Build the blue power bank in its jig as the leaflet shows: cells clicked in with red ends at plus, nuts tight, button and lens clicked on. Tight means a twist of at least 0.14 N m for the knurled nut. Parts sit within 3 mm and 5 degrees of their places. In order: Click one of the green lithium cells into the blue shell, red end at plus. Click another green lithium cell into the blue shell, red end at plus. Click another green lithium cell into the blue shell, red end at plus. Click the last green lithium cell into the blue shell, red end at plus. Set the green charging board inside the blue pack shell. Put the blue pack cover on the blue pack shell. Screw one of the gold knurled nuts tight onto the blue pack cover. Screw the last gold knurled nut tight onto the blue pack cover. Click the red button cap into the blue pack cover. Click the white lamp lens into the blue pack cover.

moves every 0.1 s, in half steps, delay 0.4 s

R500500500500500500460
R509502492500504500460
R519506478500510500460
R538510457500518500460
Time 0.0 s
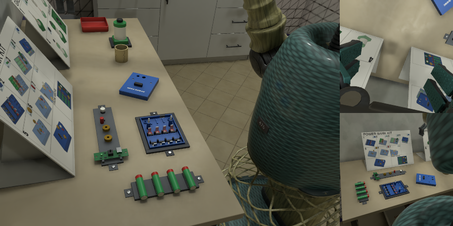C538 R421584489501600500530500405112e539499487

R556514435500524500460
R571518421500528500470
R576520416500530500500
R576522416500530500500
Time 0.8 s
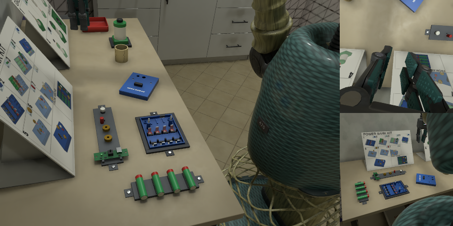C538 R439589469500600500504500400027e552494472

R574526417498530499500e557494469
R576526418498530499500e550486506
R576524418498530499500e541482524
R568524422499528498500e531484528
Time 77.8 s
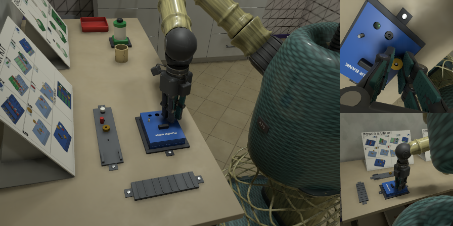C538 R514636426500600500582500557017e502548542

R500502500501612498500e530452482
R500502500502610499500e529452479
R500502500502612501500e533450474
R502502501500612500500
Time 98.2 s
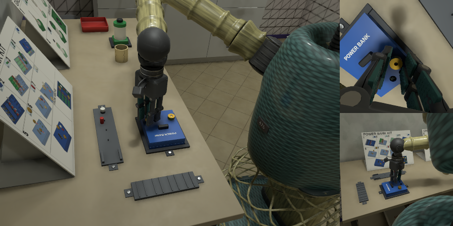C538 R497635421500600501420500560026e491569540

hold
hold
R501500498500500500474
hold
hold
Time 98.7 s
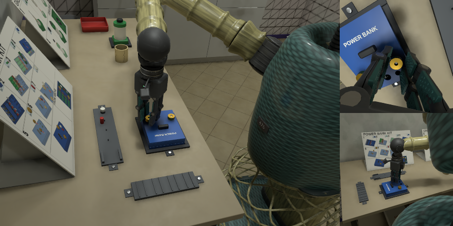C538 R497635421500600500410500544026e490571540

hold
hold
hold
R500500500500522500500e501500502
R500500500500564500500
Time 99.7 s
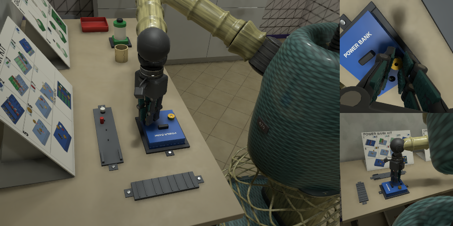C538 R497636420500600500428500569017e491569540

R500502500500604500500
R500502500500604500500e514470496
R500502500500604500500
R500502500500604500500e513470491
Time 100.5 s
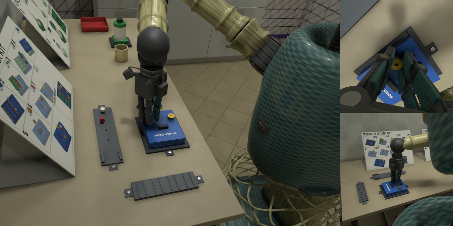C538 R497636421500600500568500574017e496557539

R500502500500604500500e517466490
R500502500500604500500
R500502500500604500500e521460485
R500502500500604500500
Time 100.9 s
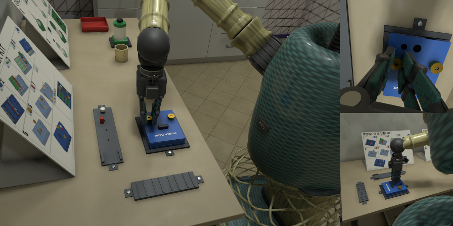C538 R497636420500600500600500505017e499549537

R500502500500604500500e525456480
R500502500500606500500
R500502500501606498500e530454475
R500502500501604498500e531456473
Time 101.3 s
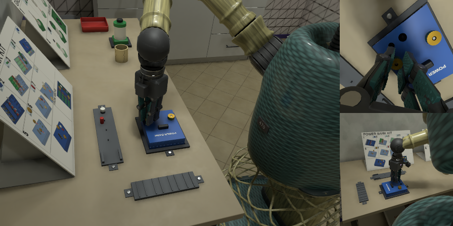C538 R497636420500600500568500427017e505539534

R501502498500604500500e534452470
R501502498502604501500e535448464
R501502498502604501500
R500502500500604500500e546444457
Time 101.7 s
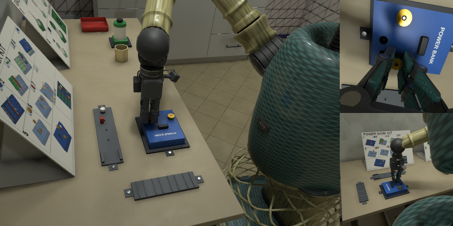C538 R497636421501600500506500400017e510531530

R500502500500604500500e546446455
R500502500500582500500
R500502500502542501500
hold
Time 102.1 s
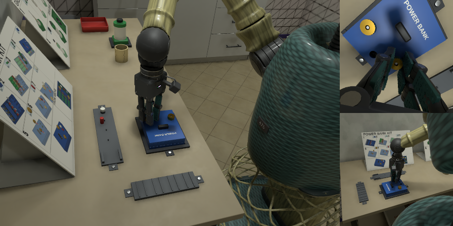C538 R497636420500600500435500424017e518520524

hold
R500502500500498500510
R500502500500498500508
hold
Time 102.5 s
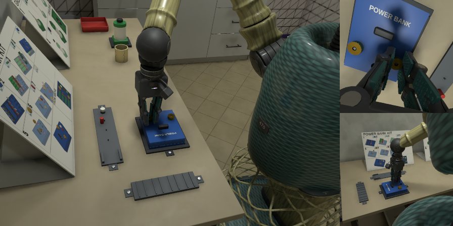C538 R497636420500600500407500463017e526511516

hold
R501498498500492500500e493508508
R501500498500456500500e474528526
R500500500500418500500
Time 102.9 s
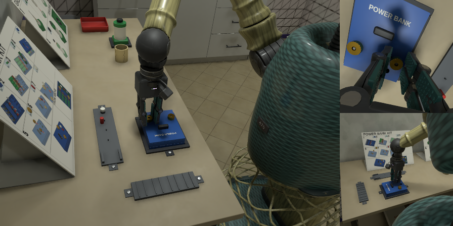C538 R497636421500600500407500462025e526511516

R500500500500400500500e452554544
R501500498500396500500
R500502500500394500500e455558539
R500500500500396500500
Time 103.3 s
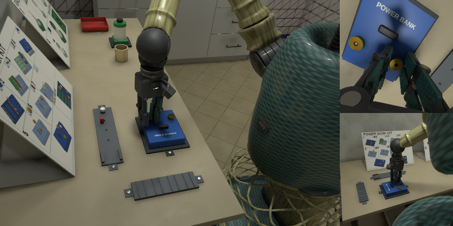C538 R497636420500600500418500443025e523514518

R500500500500396500500e464554531
R501500498500396500500
R500500500500396500500e468552524
R502500501500396500500
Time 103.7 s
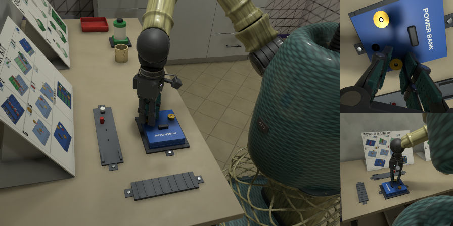C538 R497636421500600500491500400025e512528528

R500500500500396500500e472548519
R501500498500396500500
R500500500500396500500e477544514
R502500501500396500500
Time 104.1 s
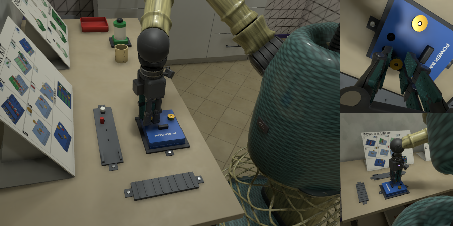C538 R497636421500600500563500422025e505538534

R500500500500394500500e478540510
R501500498500394500500
R501502498500396500500e481538507
R500500500500396500500
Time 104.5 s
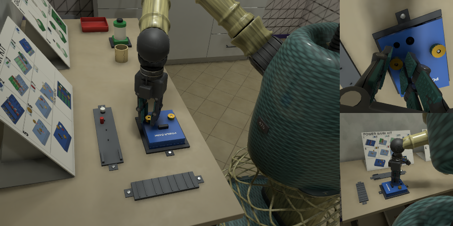C538 R497636421500600500598500479025e502545536

R500500500500396500500e485536508
R502500499500396500500
R501500498500396500500e484536506
R500498500500394500500
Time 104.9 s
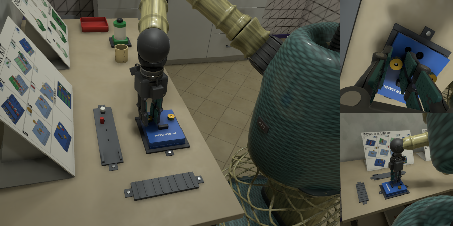C538 R497636420500600500584500554025e497553538

R500500500500396500500e488530507
R501500498500396500500
R500502500500396500500e488532505
R500500500500396500500
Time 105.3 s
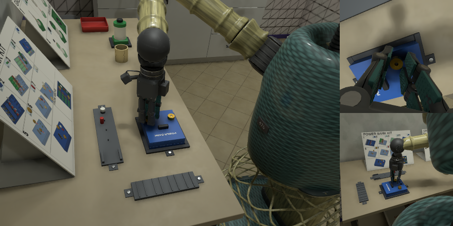C538 R497636420500600500523500597025e494560539

R502500501500396500500e489532503
R502500499500402500500
R501500498500438500500
R500500500500478500500
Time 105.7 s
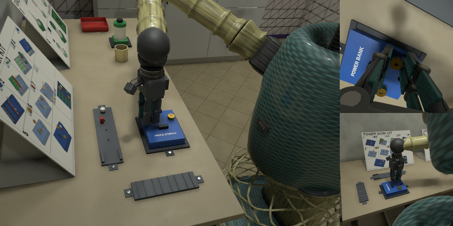C538 R497636421500600500440500580025e491568540

hold
hold
R501500498500500500475
R501498498
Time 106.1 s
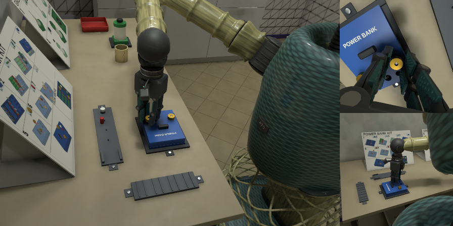C538 R497636421500600500410500545025e490571540

hold
hold
R500498500500508500500
R500500500500544500500e502494501
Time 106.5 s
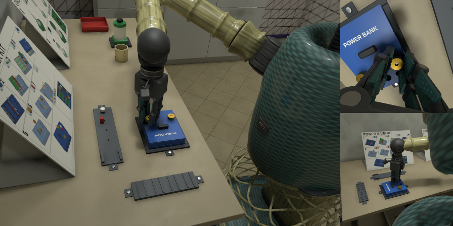C538 R497636420500600500410500544018e490572540

R500500500500582500500
R500500500500600500500e508478500
R500502500500604500500
R500502500500604500500e511472499
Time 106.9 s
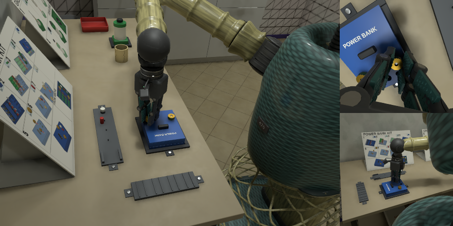C538 R497636420500600500413500549017e490571540

R500502500500604500500
R500502500500604500500e511472497
R500502500500606500500
R500502500500606500500e512472495
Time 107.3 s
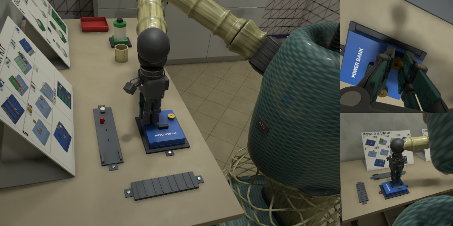C538 R497636421500600500468500595017e492567540

R500502500500604500500
R500502500500604500500e513472491
R501502498500604500500
R500502500501606498500e515466490
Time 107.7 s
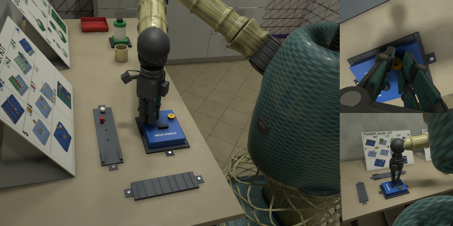C538 R497636421500600500544500590017e495560539

R500502500501606498500e515466490
R500502500501604498500
R500502500500604500500e518464487
R501502498500606500500
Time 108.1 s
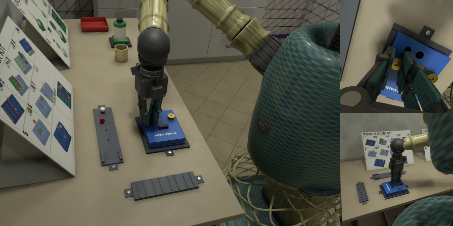C538 R497636421500600500594500534017e498553538

R500502500500604500500e521460483
R500502500501606498500
R500502500501606498500e525458480
R501502498500604500500e525458478
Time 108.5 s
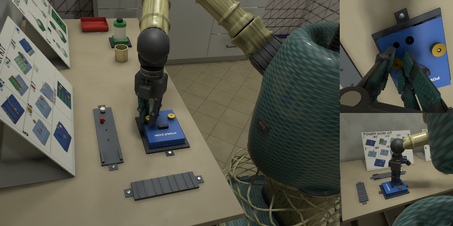C538 R497636421500600500591500458017e501545536

R501502498502604501500
R501502498502604501500e531450472
R501502498500606500500
R500502500500604500500e537448467
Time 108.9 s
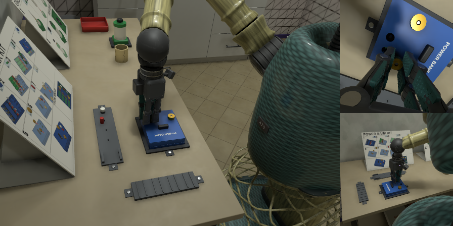C538 R497636421500600500535500406017e507536533

R500502500500604500500e540448464
R500502500500604500500e543446458
R500502500500598500500e544448455
R500502500502562501500
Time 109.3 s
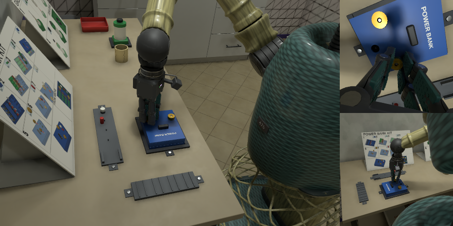C538 R497636420500600500459500409017e514526527

R500502500502522501500
hold
hold
R501502498500500500510
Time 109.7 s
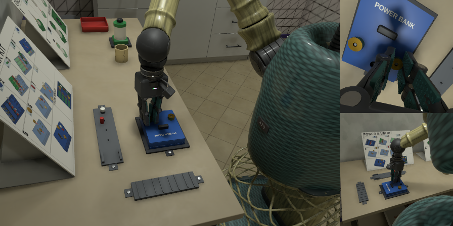C538 R497636421500600500409500458017e522514519

R501502498500500500509
hold
hold
R500498500500474500500e487516515
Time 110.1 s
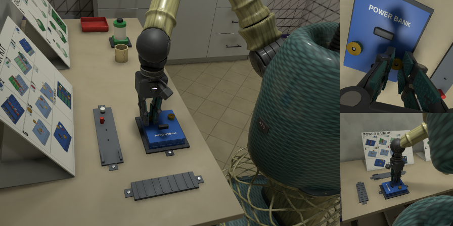C538 R497636421500600500407500463017e524512517

R500498500500434500500e468538532
R500500500500406500500e454552543
R500500500500396500500e453556540
R501500498500396500500e458556538
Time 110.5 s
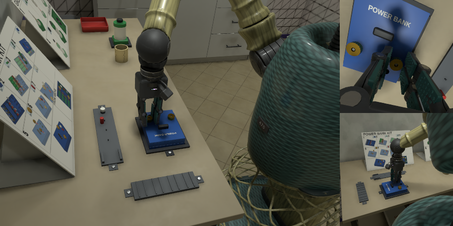C538 R497637420500600500408500461026e524513517

R500500500500396500500e461556533
R500500500500396500500e464554529
R500500500500396500500
R500500500500396500500e469548522
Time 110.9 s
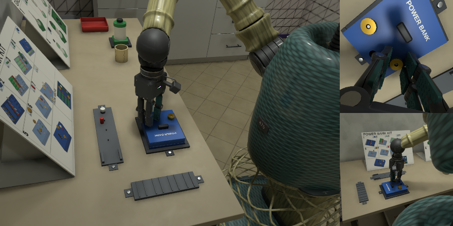C538 R497636420500600500454500411026e516522525

R501500498500394500500
R500500500500396500500e472548519
R502500501500396500500
R500500500500396500500e477544516
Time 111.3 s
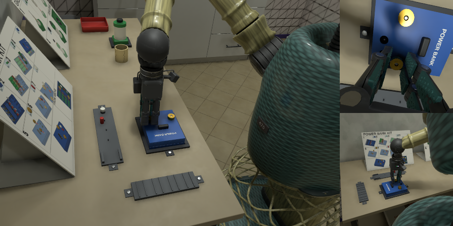C538 R497636420500600500529500404026e509533531

R501500498500396500500
R501500498500396500500e480540511
R502500501500394500500
R500502500500394500500e481538509
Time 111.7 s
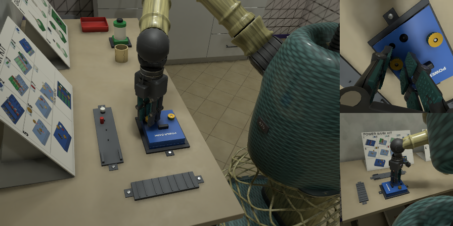C538 R497636421500600500588500452026e503543535

R500500500500396500500
R501500498500396500500e483536508
R502500499500396500500
R500500500500396500500e486534506
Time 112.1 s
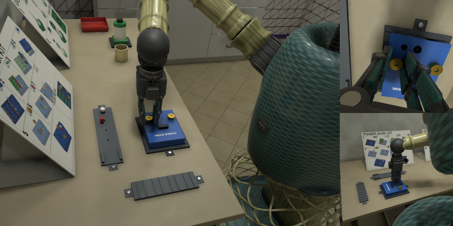C538 R497636421500600500596499527026e499551537

R500500500500396500500
R501500498498396499500e487534502
R501500498500394500500
R500500500500396500500e488532505
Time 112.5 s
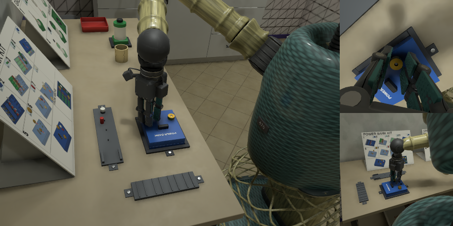C538 R497636421500600501550499587026e495559539

R500498500500396500500
R500500500500396500500e489530503
R500500500500396500500
R501500498500418500500
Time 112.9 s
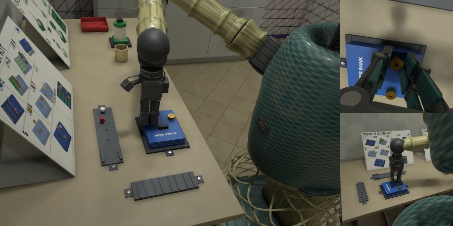C538 R497636420500600500465500594026e492567540

R501500498500458500500e496512501
hold
R500500500
hold
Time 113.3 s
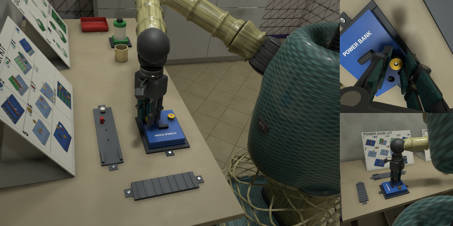C538 R497636421500600500415500553026e490571540

R502500501500502500474
hold
R500500500500500500500
hold
R501500498500522500500
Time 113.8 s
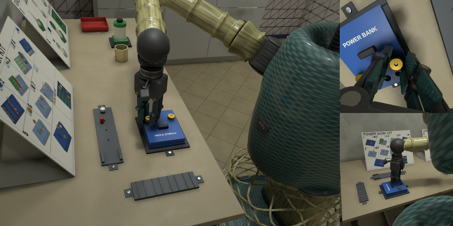C538 R497636420500600500410500544026e490573540

R501500498500564500500e504484499
R501500498500594500500
R500502500500604500500e509476498
R500502500500604500500
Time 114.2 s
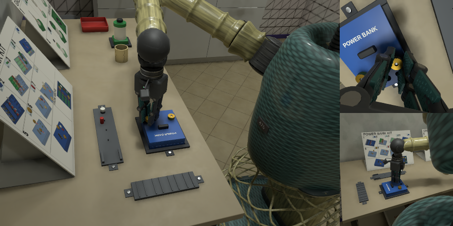C538 R497636421500600500410500544017e490573540

R500502500500604500500e511474497
R500502500500606500500
R500502500500606500500e511474497
R500502500500604500500
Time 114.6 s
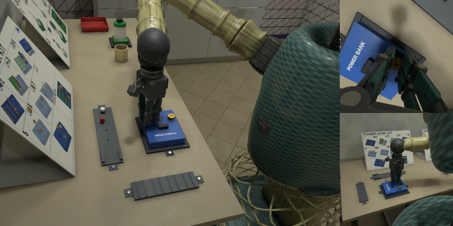C538 R497636420500600500451500587017e491568540

R500502500500604500500e510474493
R500502500501606498500
R500502500501604498500e513468491
R500502500502604501500e513468491
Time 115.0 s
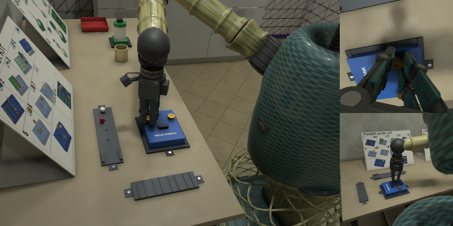C538 R497636420500600500526500597017e494562540

R500502500502604501500
R500502500500606500500e517464490
R500502500500606500500
R500502500500606500500e518462487
